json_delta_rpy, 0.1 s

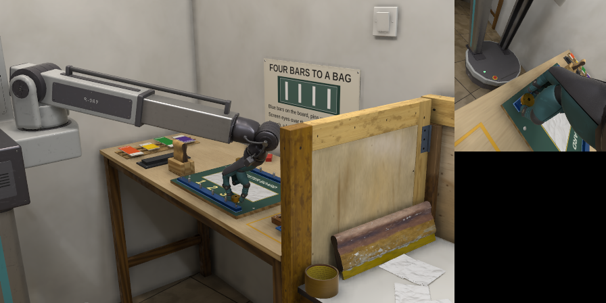R 464 -438 55, 0 0 -100, -37 93 0, 21, tips 15 27 122, 24 63 123, 6 63 123, -8 28 65, -17 31 56. Base. Camera -360 -1633 645, 53 79 -29, 82 -57 -4

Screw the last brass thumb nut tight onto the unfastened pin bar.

{"arm": {"grip": 0.07, "thumb": {"thumb_x": -0.8, "thumb_y": -3.5, "thumb_z": 1.9}, "index": {"index_x": 0.9, "index_y": 1.4, "index_z": 1.1}, "middle": {"middle_x": 0.4, "middle_y": 1.9, "middle_z": 1.0}}}
